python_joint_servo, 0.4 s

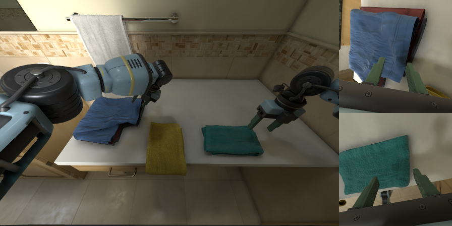R joints 133 67 -104 105 -82 84 -140, 492 -370 892, 0 8 -100, -6 -100 -8, 71. L joints 127 5 -109 59 77 -102 50, 643 154 892, 13 58 -80, 1 -81 -59, 44. Torso joints 356. Base. Head 0 46. Camera 212 0 1259, 70 0 -72, 0 -100 0
right.servo_j([2.328, 1.168, -1.813, 1.828, -1.438, 1.464, -2.437])
right.gripper.move(0.071)
left.servo_j([2.215, 0.082, -1.895, 1.025, 1.339, -1.776, 0.865])
left.gripper.move(0.044)
torso.move(0.356)
base.move(0.000, 0.000, 0.000)
head.move(0.001, 0.798)

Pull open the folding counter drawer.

right.servo_j([2.292, 1.191, -1.823, 1.824, -1.456, 1.417, -2.457])
right.gripper.move(0.056)
left.servo_j([2.258, 0.199, -1.893, 1.245, 1.331, -1.734, 0.835])
torso.move(0.359)
